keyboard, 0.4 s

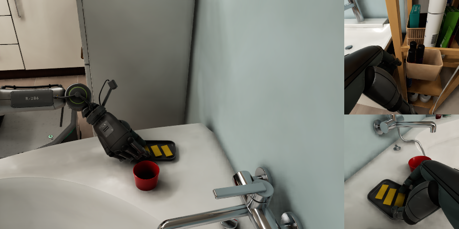R -52 648 705, 63 73 26, 38 0 -92, 21, tips 18 29 148, 18 83 149, 7 52 88, -12 48 79, -25 47 71. L -339 330 2052, 36 88 31, 64 0 -77, 114, tips 18 13 147, 25 -124 148, 5 -124 149, -15 -125 145, -33 -123 122. Camera 670, 3 59 81, 100 -5 0

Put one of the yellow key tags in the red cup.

R> x6 thumb 1 5 0 index 1 -5 0
